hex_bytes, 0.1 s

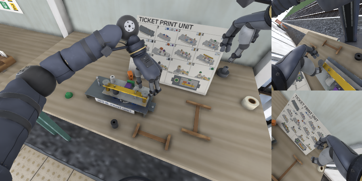R 285 241 347, 0 100 0, 9 0 100, 36, tips 15 21 125, 23 72 125, 6 73 125, -10 40 66, -21 39 59. L 34 388 325, -1 100 -1, -70 0 71, 38, tips 15 -20 124, 24 -74 125, 7 -73 125, -10 -40 66, -21 -39 60. Base. Head 0 50. Camera 1375, -1 77 64, 100 1 0

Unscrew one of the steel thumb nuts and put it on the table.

8008008008008008009E38008008008008008008008008008008008008008008008008008008017F2806994800800800800800800800800800800800800800800800800800800800800
